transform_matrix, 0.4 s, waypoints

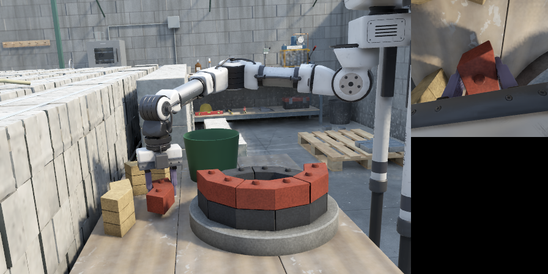R 755 255 40, 0 -1 -100, -90 -44 0, 50. Base. Camera 455 1151 389, 19 -96 -22, -98 -18 -5
matrix: 0.444 -0.896 0.004 0.755 -0.896 -0.444 -0.009 0.255 0.010 0.000 -1.000 0.040; gripper: 0.050
base: 0.000 0.000 0.000

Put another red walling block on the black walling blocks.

matrix: 0.444 -0.896 0.000 0.730 -0.896 -0.444 0.002 0.252 -0.002 -0.001 -1.000 0.135; gripper: 0.037
